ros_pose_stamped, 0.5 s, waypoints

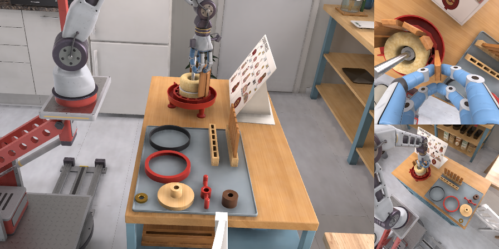R 718 107 227, 0 0 -100, 55 -84 0, 3, tips 18 -7 146, 18 12 146, -18 5 145, -18 -4 145. Base. Camera 645 -1350 859, 2 85 -53, 100 1 5
pose: {position: {x: 0.7176, y: 0.1071, z: 0.2267}, orientation: {x: 0.959, y: 0.285, z: -0.002, w: 0.001}}
gripper: {position: 0.0029}
thumb: {thumb_x: 0.0185, thumb_y: -0.0071, thumb_z: 0.1457}
index: {index_x: 0.0184, index_y: 0.0118, index_z: 0.1459}
middle: {middle_x: -0.0184, middle_y: 0.0046, middle_z: 0.1446}
ring: {ring_x: -0.0184, ring_y: -0.0044, ring_z: 0.1446}
base: {forward: 0.0000, left: 0.0000, turn_left: 0.000}

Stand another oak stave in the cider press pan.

pose: {position: {x: 0.7161, y: 0.1186, z: 0.2206}, orientation: {x: 0.964, y: 0.265, z: -0.001, w: -0.002}}
gripper: {position: 0.0000}
thumb: {thumb_x: 0.0185, thumb_y: 0.0234, thumb_z: 0.1250}
index: {index_x: 0.0184, index_y: -0.0314, index_z: 0.1136}
middle: {middle_x: -0.0184, middle_y: -0.0348, middle_z: 0.1127}
ring: {ring_x: -0.0184, ring_y: 0.0350, ring_z: 0.1122}
base: {forward: 0.0000, left: -0.0001, turn_left: 0.000}
